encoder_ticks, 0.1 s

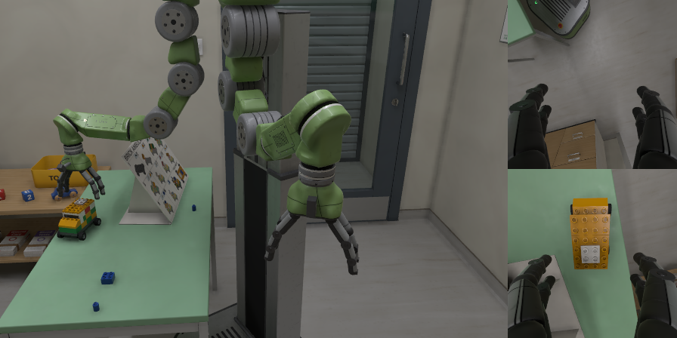R joints 35 -5 26 75 142 118 148, 395 -413 849, 0 3 -100, 73 -69 -2, 122, tips 19 -69 148, 18 70 148, -18 69 147, -18 -69 147. L joints 75 -27 83 62 73 -163 -50, 179 555 1066, 0 0 -100, -65 76 0, 126, tips 18 74 147, 18 -74 147, -18 -74 147, -18 74 147. Torso joints 834. Base. Camera 611 1027 1507, -50 -77 -40, -84 55 0
2450,1986,2345,2897,3659,3391,3737,122,19,-69,148,18,70,148,-18,69,147,-18,-69,147,2897,1740,2991,2757,2884,191,1476,126,18,74,147,18,-74,147,-18,-74,147,-18,74,147,834,0,0,2048

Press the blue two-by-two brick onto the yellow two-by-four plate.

2450,1986,2345,2897,3659,3391,3737,126,19,-74,147,18,74,146,-18,74,146,-18,-74,146,2897,1740,2990,2757,2884,191,1476,126,18,74,147,18,-74,147,-18,-74,147,-18,74,147,834,0,0,2048
